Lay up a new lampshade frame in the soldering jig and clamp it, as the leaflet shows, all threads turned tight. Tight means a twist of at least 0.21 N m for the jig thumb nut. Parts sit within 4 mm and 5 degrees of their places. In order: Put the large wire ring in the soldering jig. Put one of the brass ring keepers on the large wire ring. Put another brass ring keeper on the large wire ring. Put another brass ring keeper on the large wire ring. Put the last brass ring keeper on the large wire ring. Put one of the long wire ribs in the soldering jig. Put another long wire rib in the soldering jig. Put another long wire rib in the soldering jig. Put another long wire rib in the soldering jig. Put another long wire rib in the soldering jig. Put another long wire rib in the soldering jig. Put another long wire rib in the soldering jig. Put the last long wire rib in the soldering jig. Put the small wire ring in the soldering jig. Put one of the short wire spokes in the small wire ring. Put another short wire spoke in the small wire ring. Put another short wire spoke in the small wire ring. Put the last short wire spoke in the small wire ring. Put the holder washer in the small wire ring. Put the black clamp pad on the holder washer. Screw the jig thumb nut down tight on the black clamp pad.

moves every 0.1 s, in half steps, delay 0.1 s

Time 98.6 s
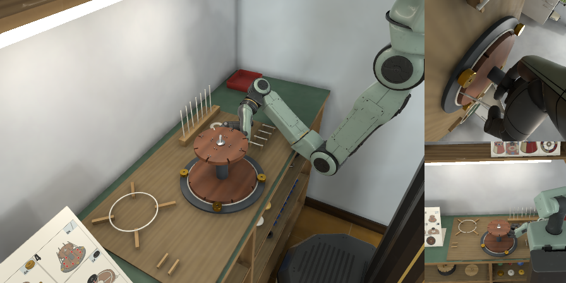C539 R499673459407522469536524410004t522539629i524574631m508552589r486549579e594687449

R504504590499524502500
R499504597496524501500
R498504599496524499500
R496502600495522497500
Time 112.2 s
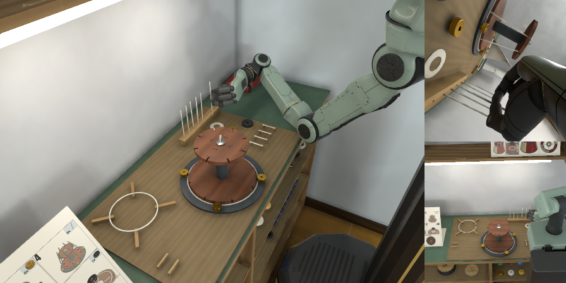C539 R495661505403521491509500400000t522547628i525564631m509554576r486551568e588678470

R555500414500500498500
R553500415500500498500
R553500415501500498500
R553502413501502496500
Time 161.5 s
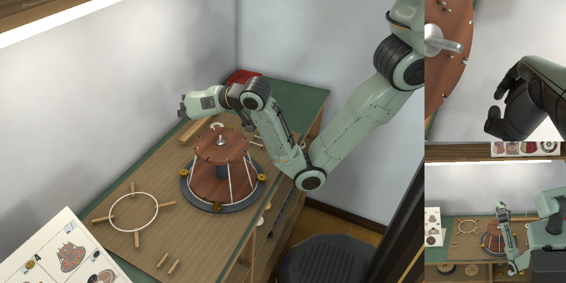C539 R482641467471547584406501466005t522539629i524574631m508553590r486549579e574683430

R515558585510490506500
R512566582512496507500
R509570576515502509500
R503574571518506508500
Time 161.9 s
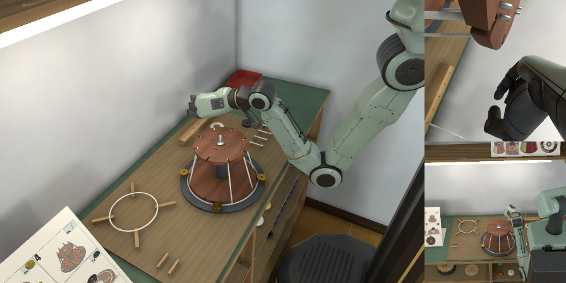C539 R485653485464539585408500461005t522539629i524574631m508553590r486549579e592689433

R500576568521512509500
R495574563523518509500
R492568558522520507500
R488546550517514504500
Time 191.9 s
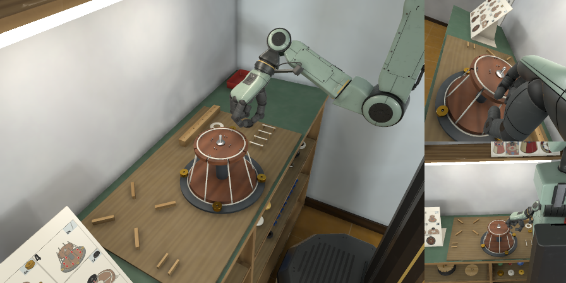C539 R526650453500599485419491443006t522538629i524575630m508552589r486549580e610621431

R523576560500466492500
R513586552504468491500
R511590545506468490500
R512588540506468490500
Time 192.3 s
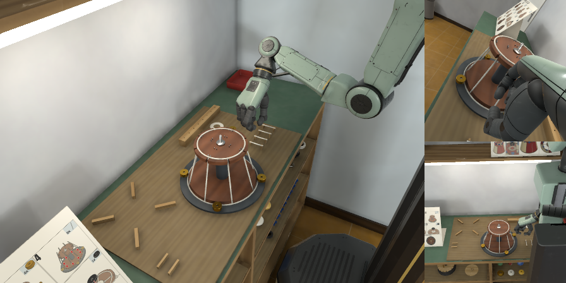C539 R532668466509599486435495424006t522538629i524575630m508552589r486549580e601619440

R510582533506474492500
R507572519505484495500
R504558507503492497500
R502544501
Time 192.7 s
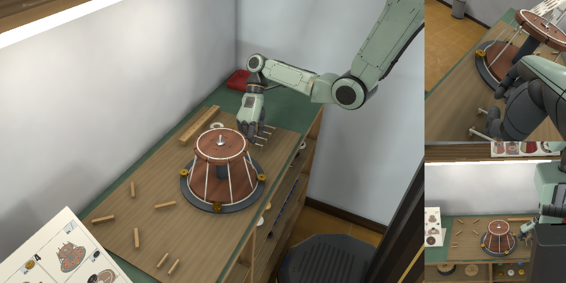C539 R534685472516598490448499414006t522538629i524575630m508552589r486549580e595617446

R500530500
hold
R500502500500500502500
hold
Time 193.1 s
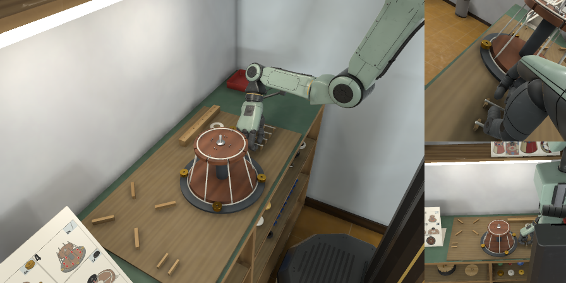C539 R534690472516598491449500414006t522538629i524575630m508552589r486549580e595617446

hold
hold
Rt500501500i500497500
Rt500503500i500496500
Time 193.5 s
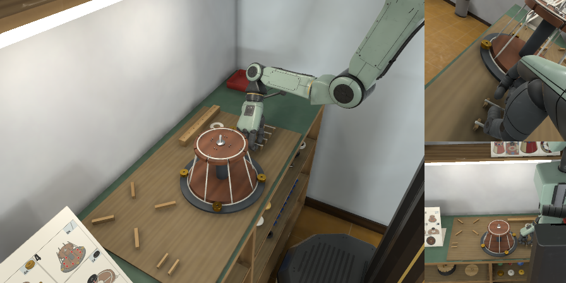C539 R534690472516598491449500414006t522538629i524574630m508552589r486549580e595617446

Ri500496500
Rt500504500i500495500
Ri500495500
Rt500503500i501495500
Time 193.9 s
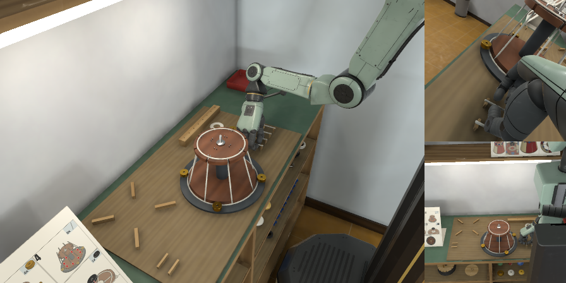C539 R534690472516598491449500414000t522542629i524569630m508552589r486549580e595617446

Rt500504500i501495500
Rt500504500i501496500
Rt500504500i500497500
Rt500500499i499500500
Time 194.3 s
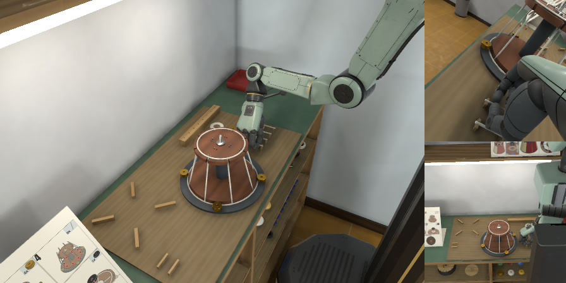C539 R534690472516598491449500414000t522545629i525564631m508552589r486549580e595617446

Rt500502498i500498498m500500499r500500499
Ri501497498m500500496r500500496
Rt501503498
Rt501503499i501497499m500500496r500500496
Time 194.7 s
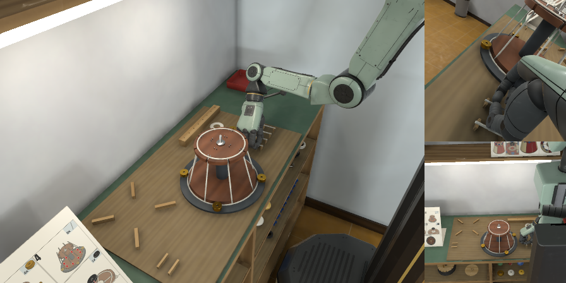C539 R534690472516598491449500414000t522546628i525563630m508552587r486549577e595617446

Rt500504498i500496498m500500496r500500497
Rt500505498m500500496r500500497
Ri501495498m500500496r500501497
Rm500500496r500501497
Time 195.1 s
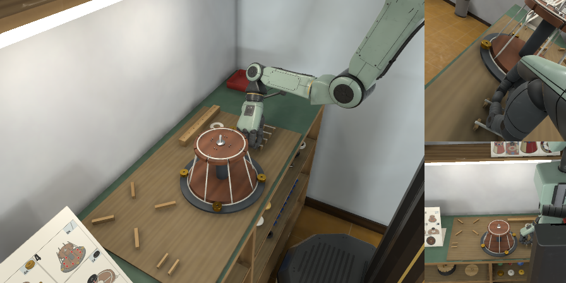C539 R534690472516598491449500414000t522546628i525563630m508552582r486549573e595617446

Rm500500496r500501497
Rm500500497r500501497
Rm500501497r500501497
hold
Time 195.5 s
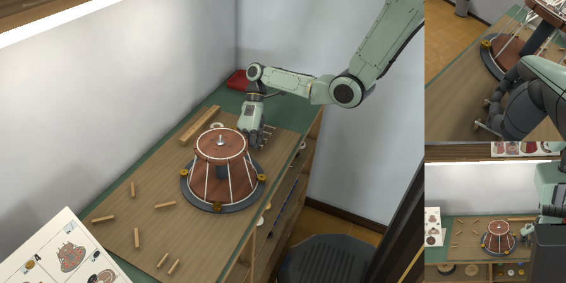C539 R534690472516598491449500414000t522546628i526562630m508553578r486550569e595617446

R500492500
R500474500
R500454494501502504500
R502436483502504510500
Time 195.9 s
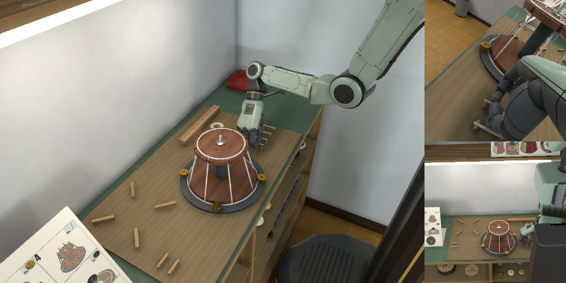C539 R534686472515598491449500414000t522546628i526562631m508554576r486551568e597618445

R505426470505504513500
R504420460506504517500
R501418454507504519500
R494418450504504517500
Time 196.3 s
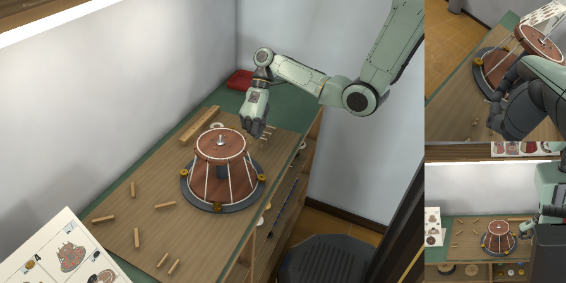C539 R534670465503600495446498416000t522546628i526562631m508554576r486551568e606620435

R488420443503502514500
R478426437502500510500
R467434432501498506500
R455448427500498502500
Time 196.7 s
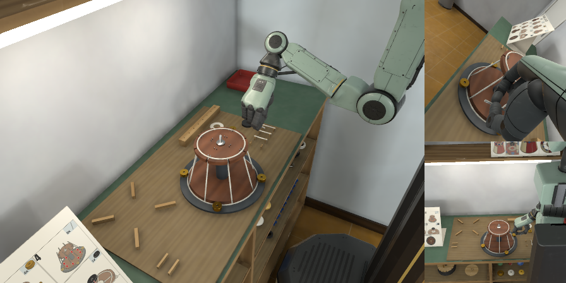C539 R530653452494600499445496416000t522546628i526562631m508554576r486551568e610621430

R446460423502496500500
R439476420502496500500
R438490423502498500500
R444502432501498498500
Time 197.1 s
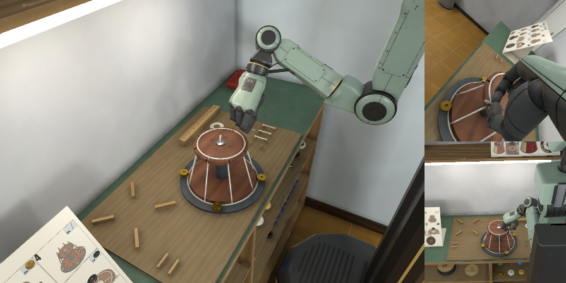C539 R518645436494600502448499415000t522546628i526562631m508554576r486551568e604620431

R457514445
R476528469
R492532492
R500520500
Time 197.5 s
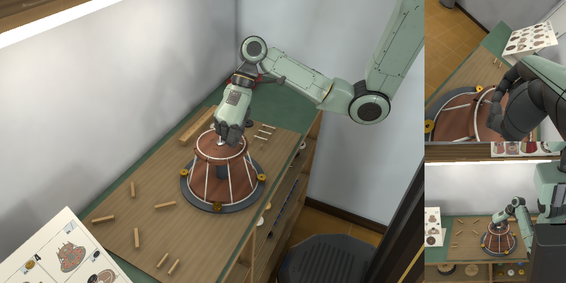C539 R510649426496600503448501414000t522546628i526562631m508554576r486551568e602620430

Rt501505498i500496497r500501499
R500502500t501503499i499498498r500501500
Rt501502499m500500502r500500502
Ri500498499m500500503r500499503
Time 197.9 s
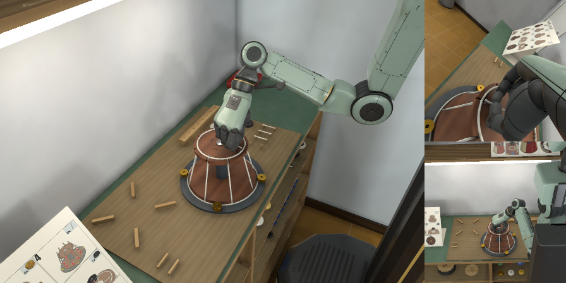C539 R510651426495600502448500415000t522546628i525563630m508554576r486552568e603620430

Rm500500503r500499503
R500502500m500500503
R498508499
R498512499500498500500
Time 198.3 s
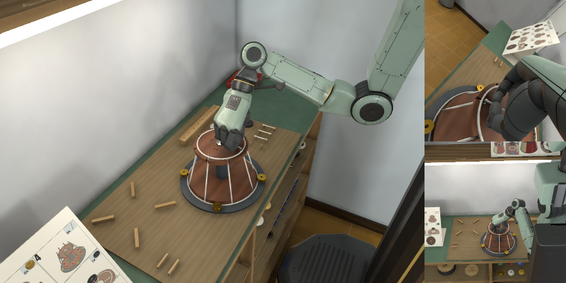C539 R510652426495600502448500415000t523546628i525563631m508553580r486551571e603620430

R500514500
R500508500
R500504500
hold
